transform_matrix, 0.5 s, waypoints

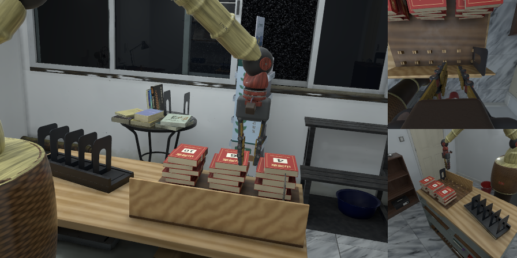R 410 -606 228, 1 0 -100, -5 -100 0, 28. Base. Camera -595 -602 588, 95 15 -27, 17 -98 5
matrix: 0.999 -0.053 0.009 0.410 -0.053 -0.999 0.000 -0.606 0.009 -0.001 -1.000 0.228; gripper: 0.028
base: 0.000 0.000 0.000

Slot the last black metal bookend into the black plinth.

matrix: 0.999 -0.052 0.007 0.405 -0.052 -0.999 -0.012 -0.709 0.008 0.012 -1.000 0.215
